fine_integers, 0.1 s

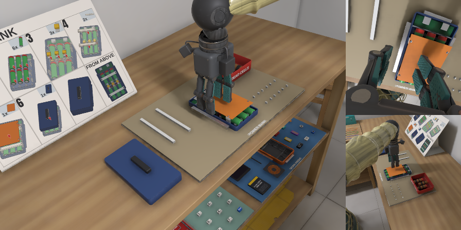R 659 232 73, 0 -1 -100, 35 -94 1, 51. Camera 103 533 556, 73 -24 -64, -39 -92 -9
65873,23248,7253,30840,5609,-18,5125

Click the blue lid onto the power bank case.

64151,28400,7922,30847,5602,-5,3208
